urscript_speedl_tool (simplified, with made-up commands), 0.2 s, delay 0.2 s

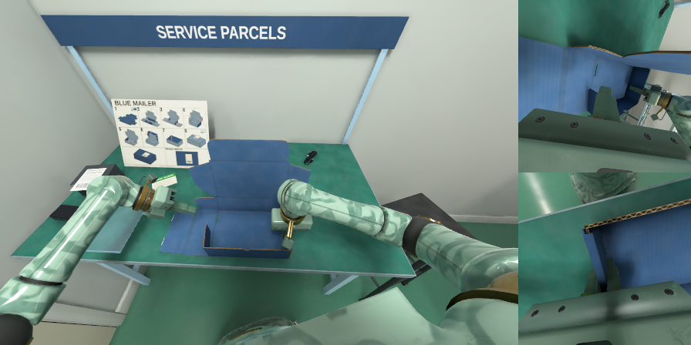R 92 551 247, 1 100 0, -100 1 3, 9. L -218 486 297, 73 67 14, 68 -73 -2, 0. Base. Head -15 46. Camera 586, 0 72 69, 100 0 0

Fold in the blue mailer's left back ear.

right: speedl(in_tool([0.000, 0.000, 0.000, 0.00, 0.00, 0.00]), a=5)
right: rq_move(254)
left: speedl(in_tool([0.181, -0.103, 0.030, -0.11, 0.43, -0.02]), a=5)
left: rq_move(255)
set_base([0.000, 0.000, 0.00])
set_head([0.00, 0.00])
